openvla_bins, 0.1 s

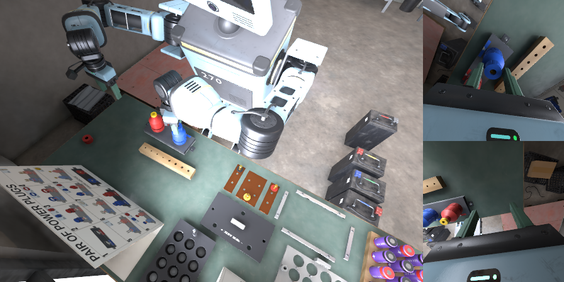R -399 -195 793, -3 53 85, -86 -45 25, 70. L -133 -57 779, -2 53 85, -12 84 -53, 44. Base. Camera 754, 3 -53 -85

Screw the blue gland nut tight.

128 128 128 128 128 128 162 128 128 128 129 105 92 102 128 128 128
